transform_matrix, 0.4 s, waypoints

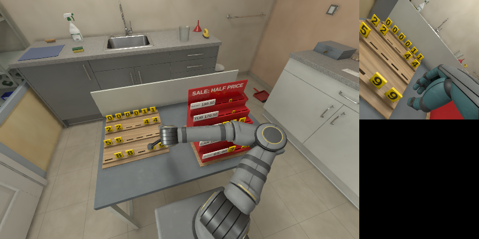R 451 89 128, 13 -1 -99, 99 -2 13, 17, tips 12 24 105, 17 54 106, 4 54 105. Base. Head -17 46. Camera 17 135 698, 67 -20 -72, -28 -96 0
matrix: 0.022 0.992 0.125 0.451 1.000 -0.020 -0.012 0.089 -0.009 0.125 -0.992 0.128; gripper: 0.017; thumb: 0.012 0.024 0.105; index: 0.017 0.054 0.106; middle: 0.004 0.054 0.105
base: 0.000 0.000 0.000
head: -0.288 0.799

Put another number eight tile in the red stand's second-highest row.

matrix: 0.001 0.988 0.156 0.473 1.000 0.000 -0.003 0.260 -0.003 0.156 -0.988 0.077; gripper: 0.018; index: 0.018 0.055 0.105
head: -0.290 0.799
